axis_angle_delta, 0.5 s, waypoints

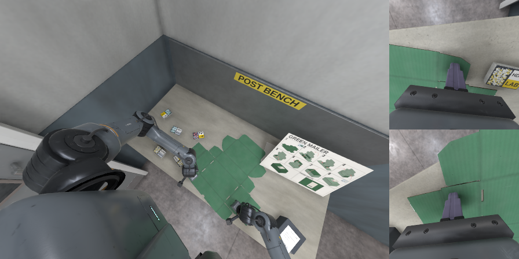R 314 -213 15, 2 0 -100, 0 100 0, 0. L 233 119 15, 1 -1 -100, 1 100 -1, 0. Base. Camera 200 44 942, 26 30 -92, 76 -65 0

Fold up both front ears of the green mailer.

right position: -0.9 0.0 -0.5; rotation: -0.04 0.99 0.13 0.6; gripper: 0.1
left position: -0.8 0.2 -0.4; rotation: 0.50 0.86 0.01 0.5; gripper: 0.1
base: 0.0 0.0 0.0
